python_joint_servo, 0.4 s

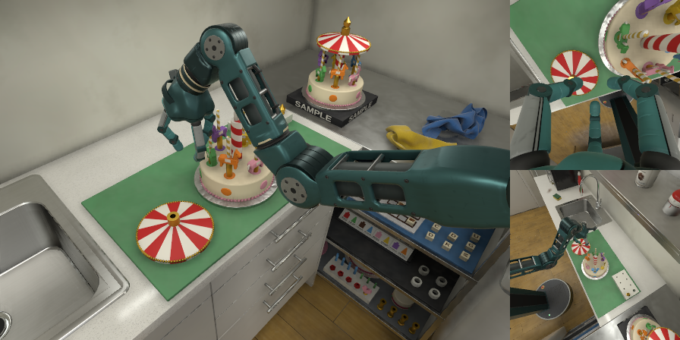R joints -6 54 88 20 -103 156, 632 92 212, 6 -3 -100, -76 -65 -3, 44, tips 0 -30 152, 26 15 152, -26 15 152. Torso joints 707. Base. Camera 139 409 654, 52 -54 -66, -71 -71 2
arm.servo_j([-0.107, 0.936, 1.532, 0.353, -1.795, 2.723])
arm.gripper.move(0.044)
arm.move_thumb(0.000, -0.030, 0.152)
arm.move_index(0.026, 0.015, 0.152)
arm.move_middle(-0.026, 0.015, 0.152)
torso.move(0.707)
base.move(0.000, 0.000, 0.000)

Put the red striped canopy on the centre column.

arm.servo_j([-0.210, 0.873, 1.361, 0.483, -1.686, 2.531])
